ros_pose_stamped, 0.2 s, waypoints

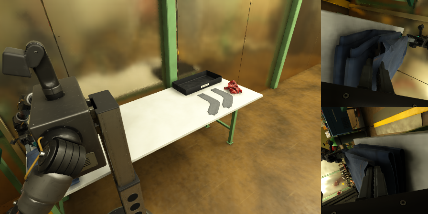R 387 -512 76, -5 87 -48, 3 -48 -88, 2. L 342 -165 81, 4 -87 -49, 2 -49 87, 9. Base. Camera -27 745 964, -36 -76 -54, -88 47 -7
right_pose: {position: {x: 0.3865, y: -0.5122, z: 0.0762}, orientation: {x: -0.861, y: -0.025, z: 0.014, w: 0.508}}
right_gripper: {position: 0.0022}
left_pose: {position: {x: 0.3423, y: -0.1651, z: 0.0815}, orientation: {x: 0.863, y: 0.020, z: 0.010, w: 0.504}}
left_gripper: {position: 0.0092}
base: {forward: 0.0000, left: 0.0000, turn_left: 0.000}

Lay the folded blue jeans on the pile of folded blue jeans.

right_pose: {position: {x: 0.3940, y: -0.5128, z: 0.0761}, orientation: {x: -0.861, y: -0.025, z: 0.013, w: 0.508}}
right_gripper: {position: 0.0045}
left_pose: {position: {x: 0.3470, y: -0.1649, z: 0.0812}, orientation: {x: 0.863, y: 0.020, z: 0.011, w: 0.504}}
left_gripper: {position: 0.0052}
base: {forward: 0.0001, left: 0.0000, turn_left: 0.000}
